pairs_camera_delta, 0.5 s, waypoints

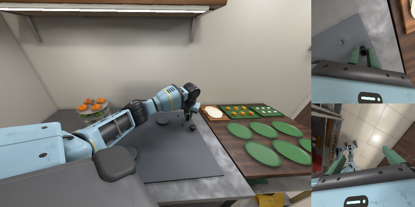R 399 268 -132, 0 85 52, 66 39 -64, 110. L 215 83 685, 15 71 69, 83 29 -48, 23. Base. Head 49 32. Camera 1312, 0 -85 -52

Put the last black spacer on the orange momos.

L: position x=-1 y=-14 z=-8 grip=-23 | base forward=+0 left=+0 turn_left=+0.0
